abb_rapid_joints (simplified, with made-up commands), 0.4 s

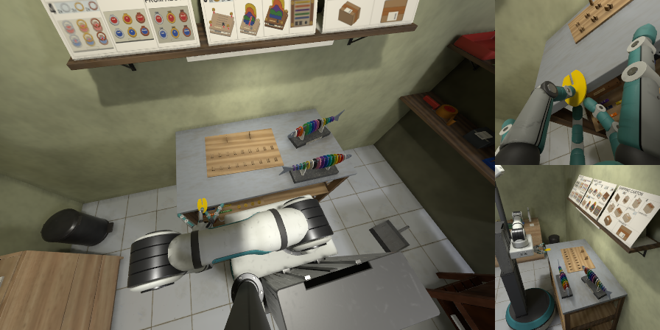R joints -90 74 112 -91 70 6, 294 346 2, 94 -1 -35, -35 0 -94, 22, tips 0 -19 146, 109 -35 133, 11 15 147, -11 15 146, -112 -36 129. Torso joints 766. Base. Head -14 59. Camera 5 174 896, 50 -13 -86, -24 -97 0
MoveAbsJ [-90.2,73.6,112.4,-91.3,69.8,6.3], v10, fine, tool0;
g_MoveTo 21.6;
Set_thumb [0.0,-19.0,146.3];
Set_index [109.1,-35.1,132.7];
Set_middle [10.8,15.0,146.5];
Set_ring [-11.1,15.3,146.2];
Set_little [-112.3,-36.4,129.5];
Set_torso [766.3];
Set_base [0.0,0.0,0.0];
Set_head [-13.9,59.2];

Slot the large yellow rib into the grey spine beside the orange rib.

g_MoveTo 11.2;
Set_thumb [0.0,-12.7,146.4];
Set_index [112.7,-36.8,128.8];
Set_middle [7.1,10.0,146.7];
Set_ring [-8.0,11.1,146.3];
Set_little [-112.5,-36.6,129.2];
